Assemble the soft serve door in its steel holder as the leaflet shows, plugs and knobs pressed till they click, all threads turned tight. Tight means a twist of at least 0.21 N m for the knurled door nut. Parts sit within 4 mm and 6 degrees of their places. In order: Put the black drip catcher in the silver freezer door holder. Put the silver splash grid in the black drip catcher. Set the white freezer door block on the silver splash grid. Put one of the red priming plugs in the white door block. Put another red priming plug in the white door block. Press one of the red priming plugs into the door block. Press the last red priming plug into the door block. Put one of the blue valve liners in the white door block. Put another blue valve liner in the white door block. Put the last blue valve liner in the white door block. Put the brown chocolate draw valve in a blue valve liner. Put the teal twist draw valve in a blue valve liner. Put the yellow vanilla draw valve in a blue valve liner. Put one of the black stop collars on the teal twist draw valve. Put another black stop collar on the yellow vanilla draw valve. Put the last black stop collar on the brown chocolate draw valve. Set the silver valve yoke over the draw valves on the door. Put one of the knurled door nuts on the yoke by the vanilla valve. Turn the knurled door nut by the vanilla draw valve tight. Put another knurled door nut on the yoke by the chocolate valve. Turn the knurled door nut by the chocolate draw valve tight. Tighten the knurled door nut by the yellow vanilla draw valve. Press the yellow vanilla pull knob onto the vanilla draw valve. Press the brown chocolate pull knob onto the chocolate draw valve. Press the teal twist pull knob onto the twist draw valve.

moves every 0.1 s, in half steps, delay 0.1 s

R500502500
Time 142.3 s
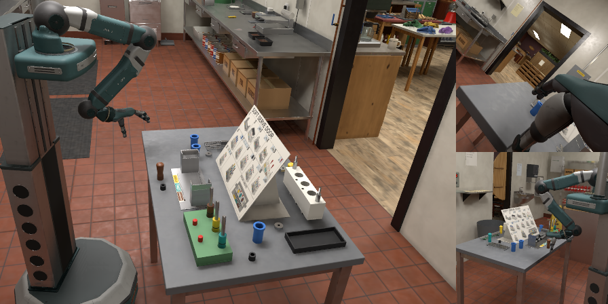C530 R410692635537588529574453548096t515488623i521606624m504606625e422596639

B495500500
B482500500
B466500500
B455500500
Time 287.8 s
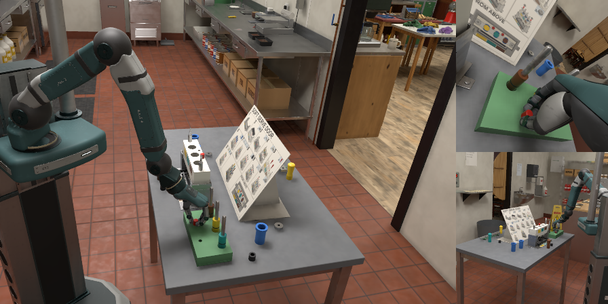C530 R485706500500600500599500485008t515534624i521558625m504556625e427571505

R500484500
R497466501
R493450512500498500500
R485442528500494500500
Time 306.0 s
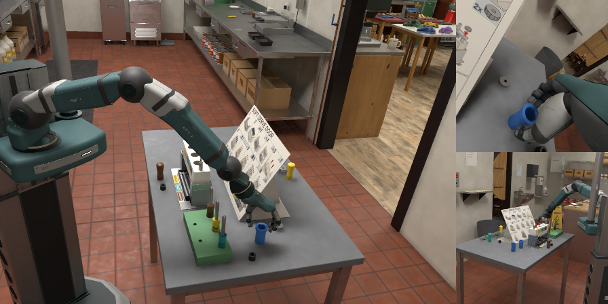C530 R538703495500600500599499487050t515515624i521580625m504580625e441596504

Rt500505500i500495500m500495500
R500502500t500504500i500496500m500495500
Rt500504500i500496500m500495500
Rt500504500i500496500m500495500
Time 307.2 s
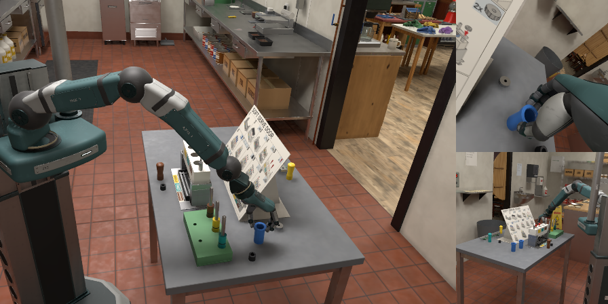C530 R538703495500600500599499487032t515523624i521569625m504571625e441596504

hold
hold
R497486503
R492466510
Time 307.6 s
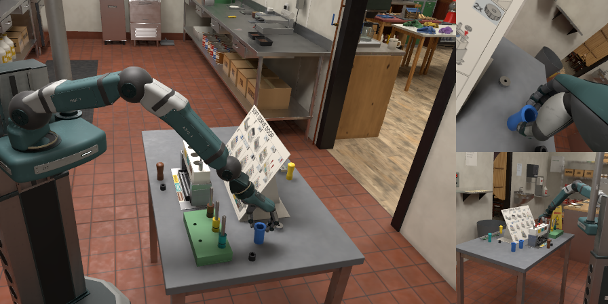C530 R538703495500600500599500487032t515523624i521569625m504571625e441596504

R478444534500496500500
R462430558500492500500
R452420574499488502500
R446416578499486502500t501517496i500490498m501493498
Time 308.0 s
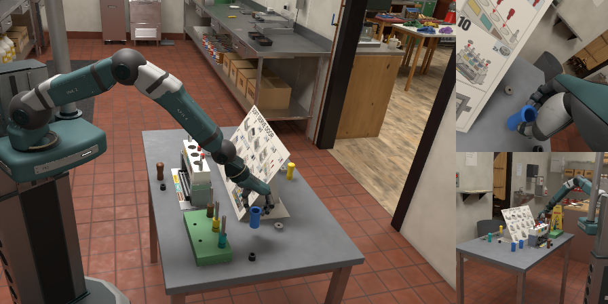C530 R532690503501600500600499491032t515523624i521569625m504571625e436585507

R446416580499486502500
R447416582502486501500
R442420583502486501500
R438422583501486503500
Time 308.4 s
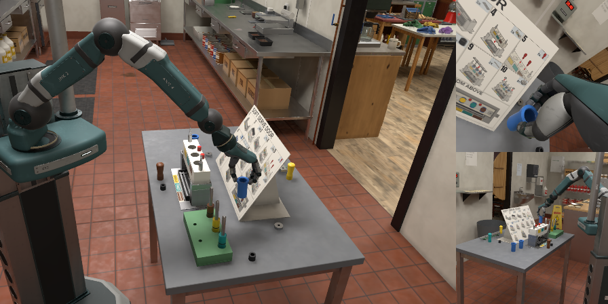C530 R520672519501600500600499501032t515523624i521569625m504571625e424567514

R429428584499484502500
R423434584499484502500
R415442581499484502500
R411452581499482502500
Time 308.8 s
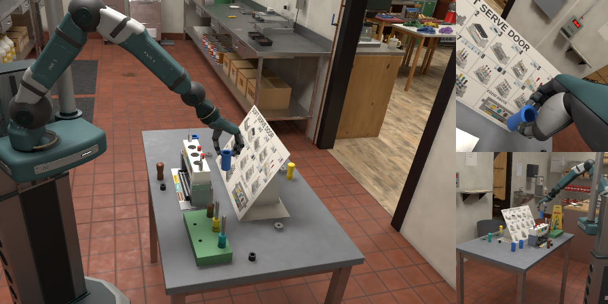C530 R505657536501600500599499512032t515523624i521569625m504571625e408554520

R406472582499480502500
R410496577501482503500
R435532558502486501500
R463560535502492501500
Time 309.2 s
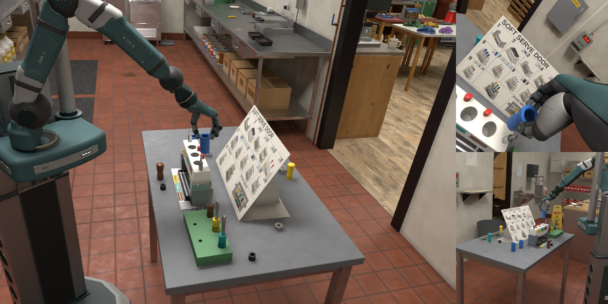C530 R486653550501600499597499525032t515523624i521569625m504571625e393546523

R485560518
R495542509
R496520505
R497508501
